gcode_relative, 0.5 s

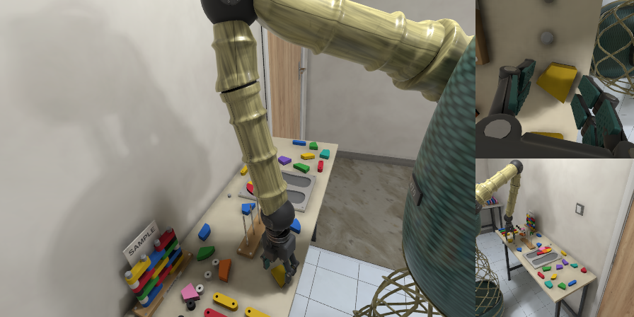R 455 -38 46, 1 -1 -100, -93 36 -1, 63. Base. Camera 353 395 730, 34 -78 -53, -94 -33 -12

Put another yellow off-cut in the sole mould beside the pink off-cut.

G91 G1 X0.4 Y0.4 Z-12.1 A0.0 B0.0 C0.0 S42.5
